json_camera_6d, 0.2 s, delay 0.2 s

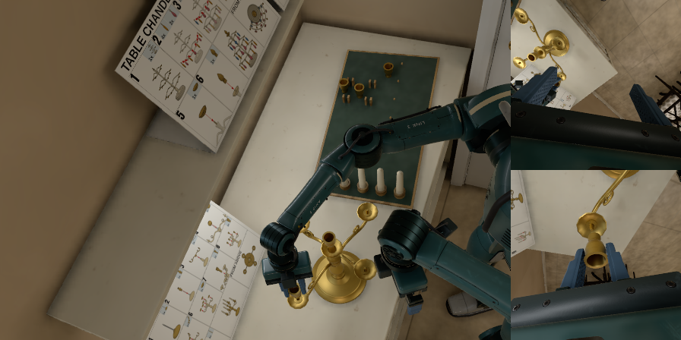R 97 295 1409, 23 68 69, 97 -20 -12, 31. L 267 198 1049, 21 48 85, 22 83 -52, 110. Base. Camera 1626, -21 -48 -85
{"right": {"position": [0.097, 0.295, 1.409], "rotation": [-0.059, -0.703, 0.709, 0.971, -0.205, -0.122], "gripper": 0.031}, "left": {"position": [0.267, 0.198, 1.049], "rotation": [0.954, -0.292, -0.067, 0.217, 0.828, -0.517], "gripper": 0.110}, "base": [0.000, 0.000, 0.000]}

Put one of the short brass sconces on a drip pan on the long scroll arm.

{"right": {"position": [0.099, 0.300, 1.419], "rotation": [-0.059, -0.702, 0.710, 0.972, -0.203, -0.120], "gripper": 0.000}, "left": {"position": [0.268, 0.198, 1.049], "rotation": [0.954, -0.292, -0.068, 0.217, 0.828, -0.517], "gripper": 0.110}, "base": [0.000, 0.000, 0.000]}
